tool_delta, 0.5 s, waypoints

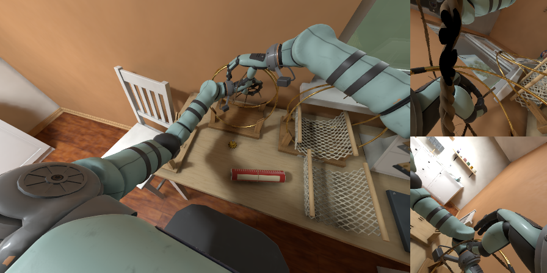R 82 292 419, -37 91 18, -80 -41 44, 26, tips 13 20 104, 18 59 105, 3 59 106. L 204 399 497, 82 56 13, -56 83 -7, 0, tips 15 -33 91, 16 -43 92, 5 -38 53. Base. Head 24 49. Camera 1353, -4 83 56, 100 5 0

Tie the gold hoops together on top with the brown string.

R510498477500500500501t500500500i500500500m500500500 L500500500500500500501t501492496i502507496m500500500 B500500500
